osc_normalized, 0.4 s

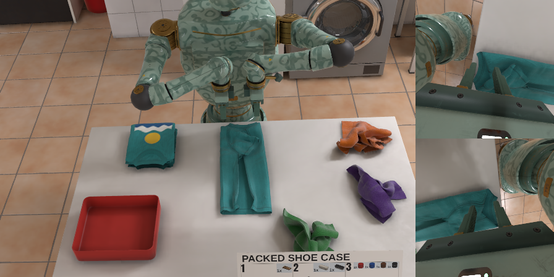R 355 -23 100, 0 1 -100, -100 -2 0, 38. L 341 102 96, -1 0 -100, 100 3 -1, 36. Base. Camera 1849 70 1455, -71 -8 -71, -3 100 -8

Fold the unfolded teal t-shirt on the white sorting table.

[0.011, 0.019, -0.342, 0.000, -0.049, -0.001, 0.31, 0.008, -0.005, -0.339, 0.004, -0.049, -0.002, 0.34, 0.000, 0.000, 0.000]
